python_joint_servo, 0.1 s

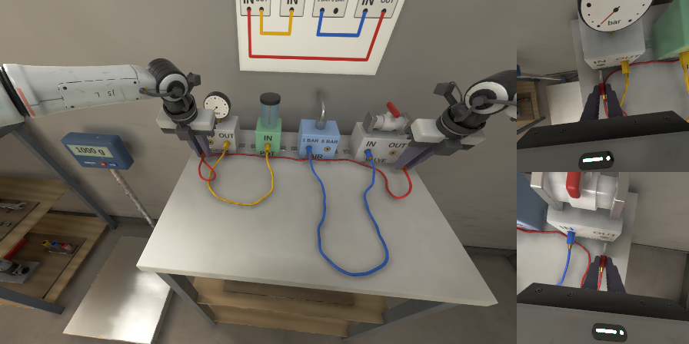R joints 105 61 -113 86 -91 65 -150, 572 -416 53, 31 -3 -95, -9 -100 0, 15. L joints 100 28 -109 77 -90 66 -136, 626 166 52, 31 -3 -95, -9 -100 0, 15. Torso joints 364. Base. Head 0 46. Camera 150 0 454, 70 0 -72, 0 -100 0
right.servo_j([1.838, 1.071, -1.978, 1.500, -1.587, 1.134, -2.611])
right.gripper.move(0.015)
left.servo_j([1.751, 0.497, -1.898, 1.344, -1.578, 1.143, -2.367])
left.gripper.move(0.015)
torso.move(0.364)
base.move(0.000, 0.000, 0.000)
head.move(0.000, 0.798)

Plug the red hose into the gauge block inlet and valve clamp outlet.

right.servo_j([1.833, 1.047, -1.972, 1.471, -1.572, 1.143, -2.621])
right.gripper.move(0.000)
left.servo_j([1.739, 0.465, -1.884, 1.275, -1.541, 1.167, -2.423])
left.gripper.move(0.000)
head.move(0.001, 0.797)
